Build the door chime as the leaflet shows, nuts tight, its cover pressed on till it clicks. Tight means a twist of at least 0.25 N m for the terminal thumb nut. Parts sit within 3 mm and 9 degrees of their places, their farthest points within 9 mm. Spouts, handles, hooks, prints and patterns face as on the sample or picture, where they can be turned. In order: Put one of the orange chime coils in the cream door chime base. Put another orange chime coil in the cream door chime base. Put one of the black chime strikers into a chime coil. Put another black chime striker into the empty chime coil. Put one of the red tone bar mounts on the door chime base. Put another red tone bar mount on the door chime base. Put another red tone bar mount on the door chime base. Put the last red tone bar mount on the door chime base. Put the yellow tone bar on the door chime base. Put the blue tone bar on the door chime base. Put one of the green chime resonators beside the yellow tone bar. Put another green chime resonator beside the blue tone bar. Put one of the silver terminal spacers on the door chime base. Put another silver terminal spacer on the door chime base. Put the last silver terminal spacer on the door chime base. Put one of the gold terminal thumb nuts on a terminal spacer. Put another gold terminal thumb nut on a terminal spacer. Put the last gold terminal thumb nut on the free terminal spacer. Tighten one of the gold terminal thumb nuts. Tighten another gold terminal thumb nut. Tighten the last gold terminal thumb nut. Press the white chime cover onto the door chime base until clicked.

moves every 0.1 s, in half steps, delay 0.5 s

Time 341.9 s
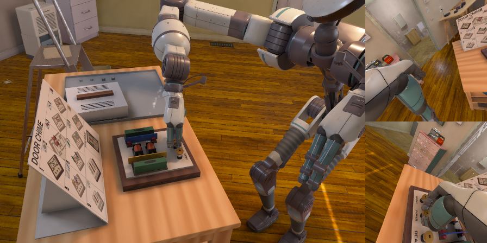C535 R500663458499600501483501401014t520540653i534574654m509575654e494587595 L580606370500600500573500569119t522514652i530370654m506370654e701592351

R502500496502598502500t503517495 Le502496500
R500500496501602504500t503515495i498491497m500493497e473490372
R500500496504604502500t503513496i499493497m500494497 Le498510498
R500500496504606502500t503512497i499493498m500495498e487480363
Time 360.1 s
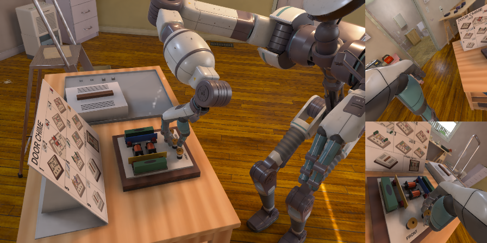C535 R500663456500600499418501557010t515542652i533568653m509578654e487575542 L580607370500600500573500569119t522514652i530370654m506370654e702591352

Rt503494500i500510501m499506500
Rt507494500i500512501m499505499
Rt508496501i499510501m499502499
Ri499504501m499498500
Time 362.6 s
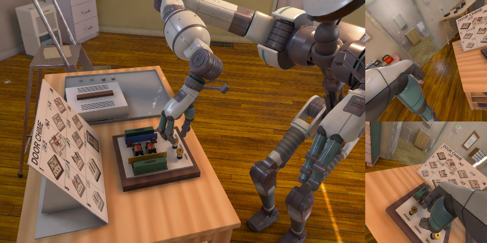C535 R502653451500600502422501438027t521534653i533582655m509582655e490571574 L580606370500600500573500569119t522514652i530370654m506370654e702592351

R501500490498436498500
R501500490498438498500e490546499
R501500492498436498500e485568492
R501504494500434498500e483562476
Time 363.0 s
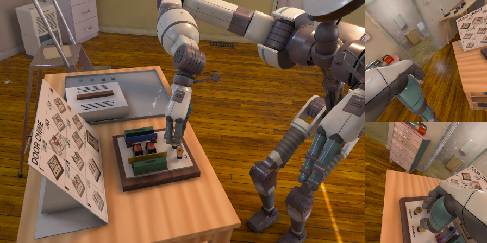C535 R502652449498600502467501406027t521534653i533582655m509582655e492573585 L580607370500600500573500569119t522514652i530370654m506370654e702592351

R501502492500432498500
R505506491500426498500
R505506489498422498500e482530435
R503508488500420498500e483522427
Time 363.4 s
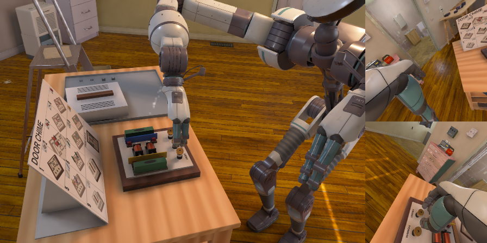C535 R503652448497600500514501401027t521534653i533582655m509582655e492577585 L580607370500600500573500569119t522514652i530370654m506370654e701592351

R501510490500424498500e485518424
R501514490500436498500
R503522494502454498500
R502516496502478500500
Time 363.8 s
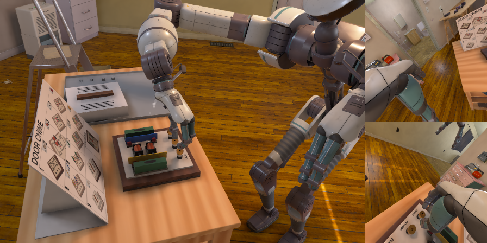C535 R503653446497600499561501421027t521534653i533582655m509582655e488588579 L580606370500600500573500569119t522514652i530370654m506370654e701592351

hold
hold
hold
hold
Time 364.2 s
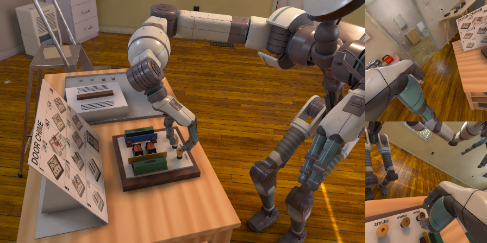C535 R504655444499600497592499460027t521534653i533582655m509582655e485592564 L580607370500600500573500569119t522514652i530370654m506370654e701592351

R500504500502484500500
R500506500502466500500
R500508498502460498500e497500455
R498510498502460498500
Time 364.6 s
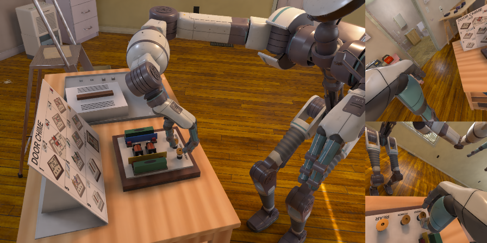C535 R504657444499600497594500465027t521534653i533582655m509582655e485594561 L580606370500600500573500569119t522514652i530370654m506370654e701592351

R498512500502462500500
R500516500502464500500
R500520498502476500500
R500520498502488500500
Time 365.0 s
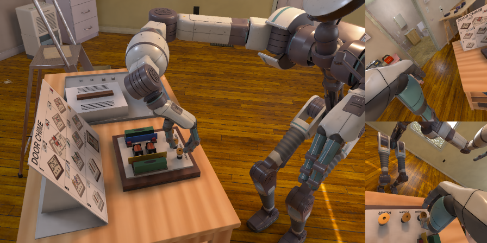C535 R504657444499600498598500480027t521534653i533582655m509582655e484595557 L580607370500600500573500569119t522514652i530370654m506370654e702592352

R500514500
hold
hold
hold
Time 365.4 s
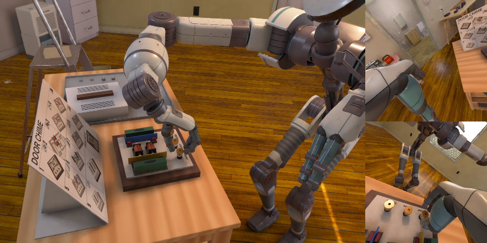C535 R504660444501600499600500507027t521534653i533582655m509582655e484596548 L580606370500600500573500569119t522514652i530370654m506370654e701592351

hold
hold
Rt500503500i500496500m500496500
Rt500504500i500495500m500495500
Rt500504500i500495500m500495500
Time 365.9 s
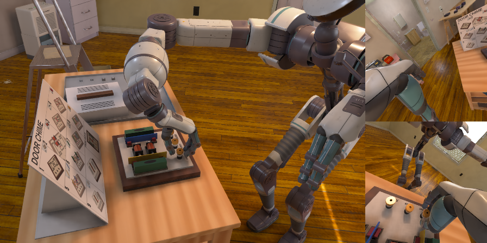C535 R504663444500600499600500509027t521534653i533582655m509582655e484597546 L580606370500600500573500569119t522514652i530370654m506370654e701592351

Rt500504500i500496500m500496500
Rt500499500i500499500m500499500
Rt501509497i500496498m500495497
Rt502518494i499492497m499491496
Rt502521494i499491497m499490496
Rt502521493i498491497m499490496
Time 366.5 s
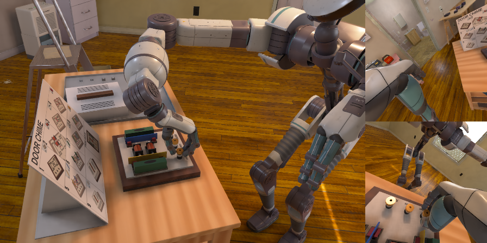C535 R504663444500600499600500509019t521538653i533577655m509577655e484597546 L580607370500600500573500569119t522514652i530370654m506370654e701592351

Rt502519494
R500500500500522500500t501518494i498490497m500490496e500494520
R500500500502564502500t501517494
R502498502502594502500e504486599
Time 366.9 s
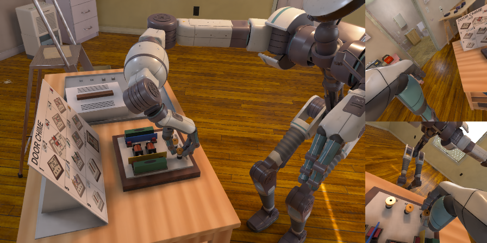C535 R504663444500600499600500509014t522540652i534575654m509576654e484597546 L580607370500600500573500569119t522514652i530370654m506370654e701592351

R501498504498604502500
R500498502498600500500t502520493e512480600
R500498502498594500500t502522492i499489496m499489495
R500498500498586502500t502521493i499490497e515468574
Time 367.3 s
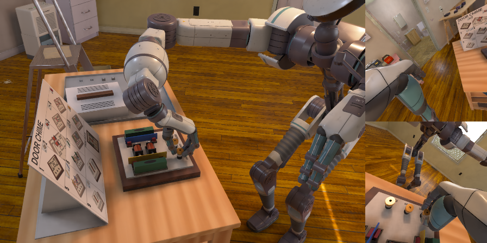C535 R504663443500600500600500504013t522542652i533575654m508575654e484597548 L580607370500600500573500569119t522514652i530370654m506370654e701592351

R500498500498576502500
R500498500498566502500t502520493m500490496
R500498500498562502500e510468530
R500498500498562502500t502518494i498491497m500491496
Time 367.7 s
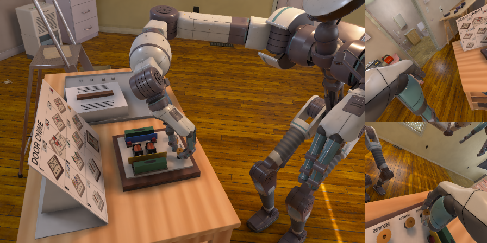C535 R504663444499600501579501438013t521541652i533574654m509575654e485594567 L580606371500600500573500569119t522514652i530370654m506370654e702592352

R500498500500560500500t502517494i498492497
R500498500500560500500t502516495m499492497e501500504 Le500500502
R500498500500562502500i498493497
R500498500500566502500
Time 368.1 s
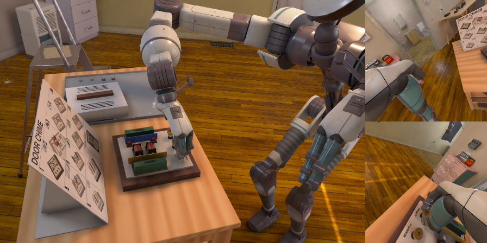C535 R504663444499600501533501406012t521541652i534574654m508575654e488588578 L580606370500600500573500569119t522514652i530370654m506370654e701592351

R500498498500570502500m500492497
R500498498502576502500t502518494i498491497m500491496e488498452
R500498498502584502500t502519494i498490497m500490496e487490426
R500498498502592502500
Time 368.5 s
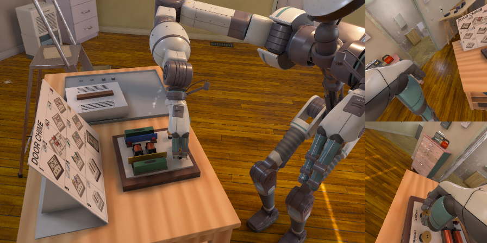C535 R504662444500600501490501401013t521541652i534574654m509575654e489584581 L580607370500600500573500569119t522514652i530370654m506370654e701592351

R500498498502598502500e487490390
R500498498502604502500m500491496
R500498498504606502500t501518494i498492497m500492497e498496373 Le502500498
R500500498504604500500i499492498e505480374
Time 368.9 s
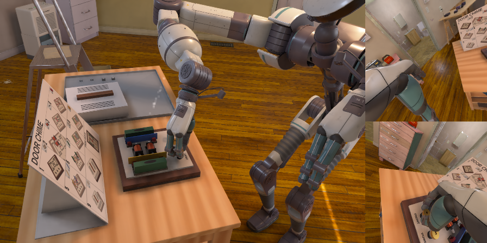C535 R505662444500600501443501418013t522541652i534575654m509575654e488585575 L580606370500600500573500569119t522514652i530370654m506370654e701592351

R500500496504604500500t501517495i499493498m499493497e519436377
R500498498504598500500t502516495e532406385
R500498498504564500500i498494498e527422427
R500498500504526500500t502514496m500493497
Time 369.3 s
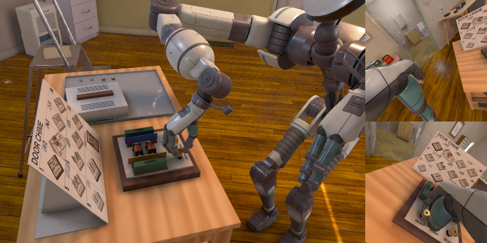C535 R505662444501600500403501475013t522540653i534574654m509574654e485585555 L580606370500600500573500569119t522514652i530370654m506370654e701591351

Ri499495498
Ri499494498
Rt502509498i499497499m500496499
R500498500t502511497i499496499m500495498
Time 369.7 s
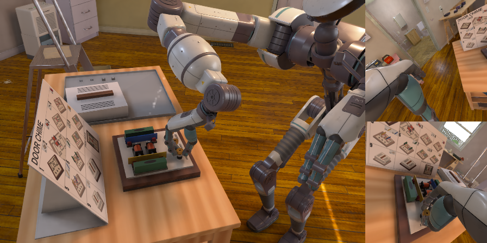C535 R505663443501600499412501547013t520541653i534573654m509575654e488574531 L580607370500600500573500569119t522514652i530370654m506370654e701592351

Rt501506499i500498500m500497499
Rt499500500i500499500m500499500
Rt500499500i500500499m500500499
Ri500501499m500501499
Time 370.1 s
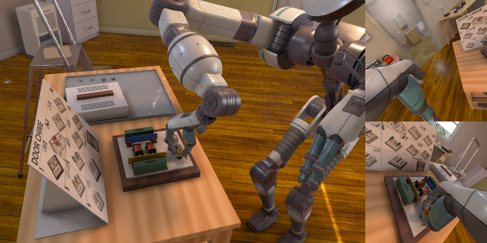C535 R505663443500600501418500557013t521540653i534574654m509575654e490570527 L580607370500600500573500569119t522514652i530370654m506370654e701592351

Rt500500499
Rt500499500i500502500m500501500
Rt500496499i500504500m500504500
Rt500496500i500505500m500505500
Rt500498500i500503500m500504500
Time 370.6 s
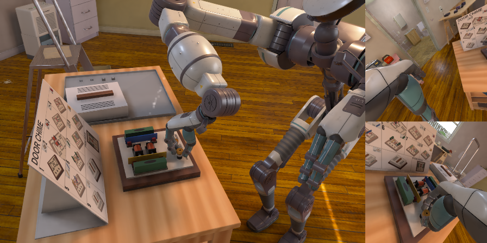C535 R505662443501600501417500556017t520538653i534575654m509576655e490570527 L580607370500600500573500569119t522514652i530370654m506370654e701592351

hold
Rt501500501i500501501
hold
R500496500500474500500
R500490500500430498500e495482556
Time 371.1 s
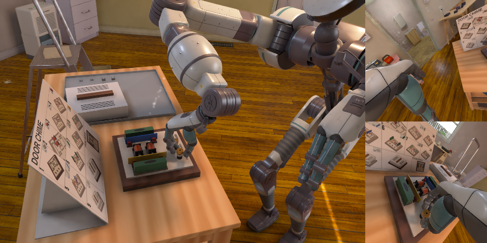C535 R505662443501600501417500556025t520535652i534579654m509581654e490570527 L580607370500600500573500569119t522514652i530370654m506370654e701592351

R500486504498396498500e494478594
R501490506498384500500e491486622
R501496504496384500500e494502632
R500500502496386498500
R500500502498392498500e502522631
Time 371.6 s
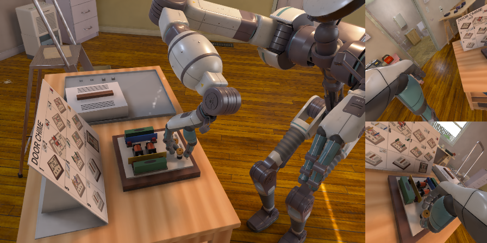C535 R505662443501600501411500545026t521534653i534581655m509582654e490569528 L580607370500600500573500569119t522514652i530370654m506370654e701592351

R498498504496402498500e510514612
R500498502496412498500
R500498502496422498500e510510566
R498498500496434498500
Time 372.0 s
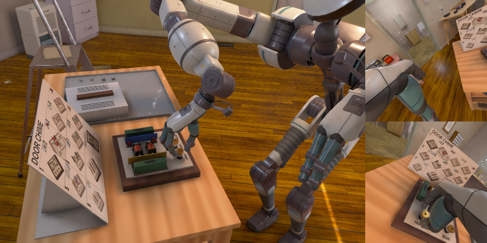C535 R505660443500600502406501465026t521535654i534581655m509582654e489567549 L580606371500600500573500569119t522514652i530370654m506370654e702592352

R498500502496442498500e507498527
R498500502498444498500
R498498500498444498500e501510512
R498500500498446498500e493548511
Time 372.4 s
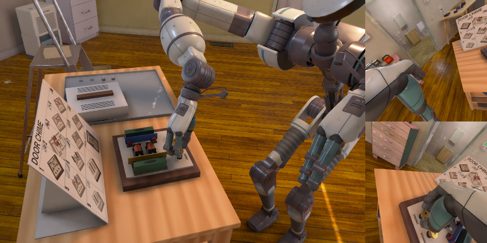C535 R505660444499600503450502414026t521535654i534581655m509582654e490570571 L580607370500600500573500569119t522514652i530370654m506370654e701592351

R498500500498446498500e488570513
R498500500500446498500e485584504
R498502500500444498500
R498500500500438498500
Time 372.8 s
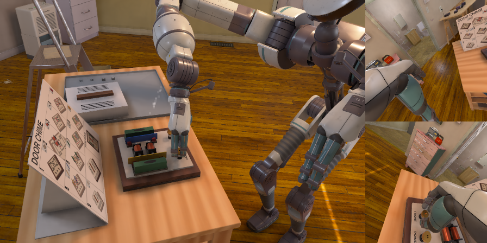C535 R504660444498600501491501400026t521535654i534581655m509582654e491569577 L580606370500600500573500569119t522514652i530370654m506370654e701592351

R500500500500430498500
R500500498500426498500e487528446
R498502498500414498500
R498502498502402498500e485522406
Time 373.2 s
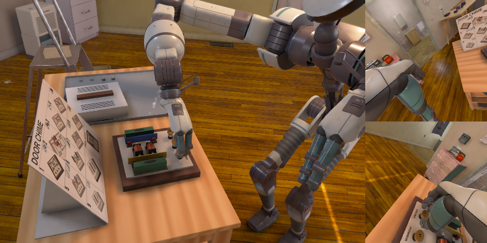C535 R504660444498600500530501405026t521535654i534581655m509582654e489582579 L580606370500600500573500569119t522514652i530370654m506370654e701592351

R498508498502392498500
R499512496502388498500e493512378
R500514498502418500500e498502405
R500504498504462500500e500498450
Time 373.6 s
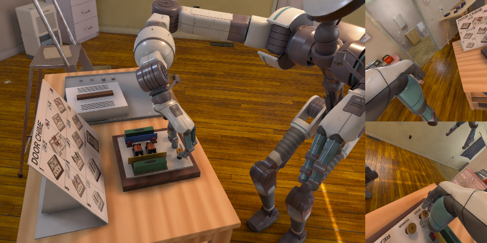C535 R504660444498600499573500431026t521535654i534581655m509582654e487590572 L580606370500600500573500569119t522514652i530370654m506370654e701592351

hold
hold
hold
hold
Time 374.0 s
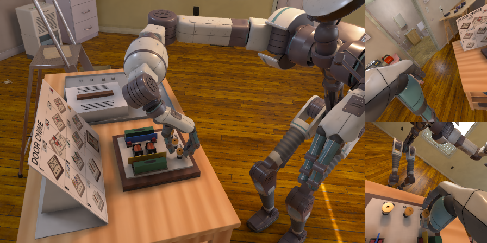C535 R504662444501600498600499501026t521535654i534581655m509582654e484595552 L580607370500600500573500569119t522514652i530370654m506370654e701592351

Rt500504500i500497500m500498500
Rt500506500i500494500m500496500
Rt500506500m500496500
Rm500495500
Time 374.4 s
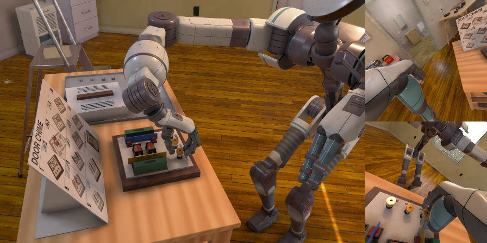C535 R504662444500600499600500509026t521535654i534581655m509582654e484595546 L580606371500600500573500569119t522514652i530370654m506370654e701592351

Rt500502499m500499500
Rt501510497i499495498m500496498
R500502500t502515495i498493497m499494497
Rt501512497i499494498m500496498
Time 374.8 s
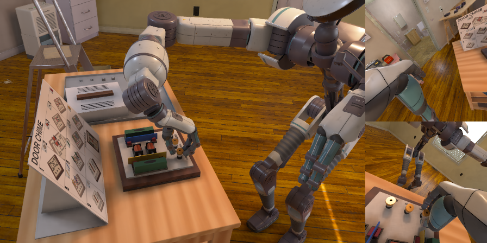C535 R504662444500600500600500509019t521539654i534577655m509579654e484595546 L580607370500600500573500569119t522514652i530370654m506370654e701592351

R502500500500512502500t501513496m500495498
R502502500500552502500t502515495i499493498m500494498e500496550
R502502500500588504500t502516495
R502502500498604502500t501517494i498492497e507488608
R502502500498602502500t502519494i498491497m499493497
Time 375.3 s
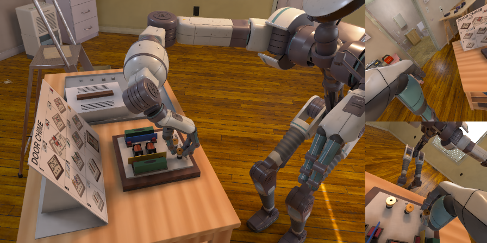C535 R503663444500600500600500509014t521541653i534575654m509577654e484595546 L580607370500600500573500569119t522514652i530370654m506370654e701592351

R502500500496594500500e514480586
R502500498496584500500t502520493i498490497m500492497
R502502498496576501500m500493497e513466554
R502500498498568502500i498491497
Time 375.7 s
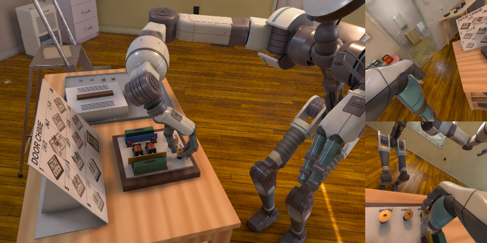C535 R504663444498600501594502466013t522542653i534575654m509576654e484594555 L580607370500600500573500569119t522514652i530370654m506370654e701592351

R500500498498562500500
R500502498498560500500t502519494m500494498
R500502498500558502500
R500500498500558502500e499518506
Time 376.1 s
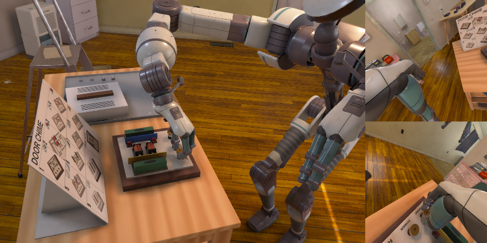C535 R504663444498600501553502415013t522542653i534574654m509576653e487590573 L580607371500600500573500569119t522514652i530370654m506370654e701592351

R500502498500558502500e495550505 Le502492500
R500502498500562502500t502519494i499493498e494548497
R500500498500568502500
R499500496500574502500t502517495
